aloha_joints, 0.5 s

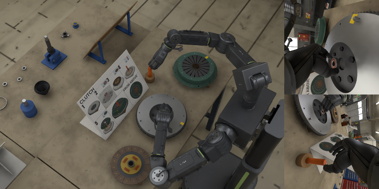R joints 79 35 -69 79 102 -63 -77, 619 -85 165, 47 13 -87, -26 97 0, 40, tips 13 13 104, 18 66 105, 3 65 105, -10 66 102, -23 68 91. L joints 50 61 -60 131 69 -51 -41, 435 115 71, 50 -4 -87, 9 100 0, 17, tips 13 -19 104, 13 -60 105, 5 -38 53, -9 -36 47, -18 -35 43. Torso joints 696. Base. Camera -35 920 1752, 32 -42 -85, -82 -58 -2
[0.867, 1.059, -1.051, 2.281, 1.208, -0.890, -0.711, 0.21, 0.013, -0.019, 0.104, 0.013, -0.060, 0.105, 0.005, -0.038, 0.053, -0.009, -0.036, 0.047, -0.018, -0.035, 0.043, 1.383, 0.611, -1.197, 1.381, 1.788, -1.108, -1.343, 0.49, 0.013, 0.013, 0.104, 0.018, 0.066, 0.105, 0.003, 0.065, 0.105, -0.010, 0.066, 0.102, -0.023, 0.068, 0.091, 0.696, 0.000, 0.000, 0.000]

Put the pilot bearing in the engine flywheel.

[0.830, 1.056, -1.070, 2.258, 1.174, -0.853, -0.733, 0.02, 0.015, -0.041, 0.097, 0.015, -0.038, 0.098, 0.005, -0.037, 0.054, -0.009, -0.036, 0.047, -0.018, -0.035, 0.043, 1.383, 0.611, -1.197, 1.381, 1.788, -1.108, -1.343, 0.49, 0.013, 0.013, 0.104, 0.018, 0.066, 0.105, 0.003, 0.066, 0.105, -0.010, 0.066, 0.102, -0.023, 0.068, 0.092, 0.696, 0.000, 0.000, 0.000]
